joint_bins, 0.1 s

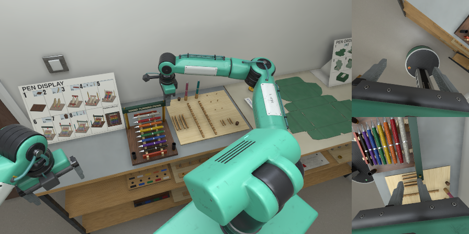R joints 105 44 -99 93 101 -90 -19, 627 -246 199, 1 1 -100, 93 -37 0, 32. L joints 122 62 -91 122 -63 105 -116, 426 282 330, 0 0 -100, 0 -100 0, 110. Torso joints 589. Camera 45 201 915, 50 -44 -75, -63 -78 4

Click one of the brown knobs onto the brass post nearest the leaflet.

127 139 128 137 126 128 126 74 128 128 128 128 128 128 128 255 128
